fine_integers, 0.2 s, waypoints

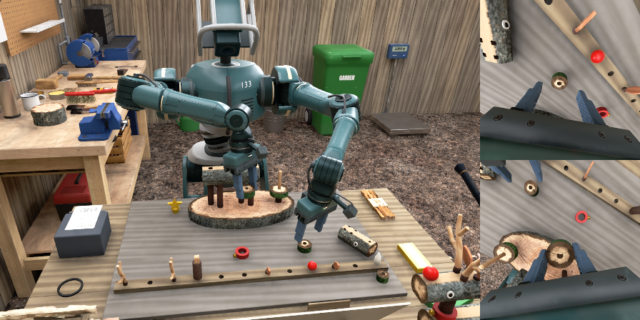R 479 15 1012, 11 10 -99, 67 -74 0, 47. L 576 171 928, -15 -9 -99, 49 -87 1, 66. Base. Camera 1350 -120 1556, -88 12 -46, 13 99 1
47944,1451,101232,-28741,-11117,-2086,4747,57565,17137,92815,29779,7850,-2548,6627,0,0,0

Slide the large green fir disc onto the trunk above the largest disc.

45361,5544,103193,-28115,-12433,-1918,3769,57613,17213,92758,29781,7870,-2462,6627,-12,12,1
